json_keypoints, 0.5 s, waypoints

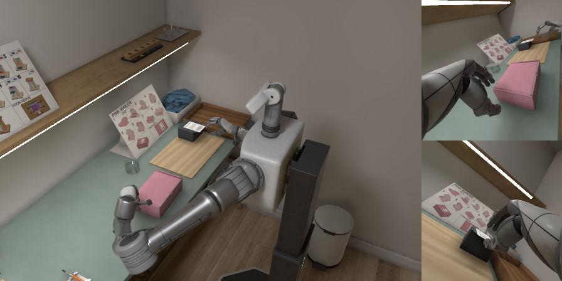R 565 -531 935, 81 1 -58, 58 1 81, 29, tips 15 28 134, 25 73 136, 7 73 136, -11 73 131. L 558 196 974, 8 -41 -91, -71 62 -34, 56, tips 13 -14 134, 25 -87 135, 7 -87 135, -12 -88 131. Base. Camera -267 1144 2171, 36 -73 -58, -89 -46 2
{"right": {"points": [467.6, -531.4, 1004.1, 551.1, -530.8, 914.6, 579.5, -530.3, 954.5], "thumb": [14.8, 28.0, 134.4], "index": [24.9, 73.3, 136.0], "middle": [6.5, 73.2, 135.6], "ring": [-11.1, 73.3, 131.4]}, "left": {"points": [548.1, 244.8, 1083.3, 530.7, 219.4, 961.2, 584.8, 172.2, 987.2], "thumb": [12.6, -14.2, 133.9], "index": [24.8, -86.9, 135.0], "middle": [7.0, -86.8, 135.5], "ring": [-11.5, -87.9, 131.4]}, "base": [0.0, 0.0, 0.000]}

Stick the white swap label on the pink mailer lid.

{"right": {"points": [493.9, -551.0, 969.9, 585.5, -552.0, 888.5, 610.2, -552.1, 931.1], "thumb": [15.1, 27.3, 134.6], "middle": [6.5, 73.3, 135.7]}, "left": {"points": [548.5, 245.0, 1083.0, 530.9, 219.5, 960.9, 585.2, 172.0, 987.1], "thumb": [12.7, -13.9, 133.9], "index": [24.8, -87.1, 135.0], "middle": [7.0, -86.9, 135.5], "ring": [-11.5, -87.8, 131.4]}, "base": [0.0, 0.2, 0.000]}
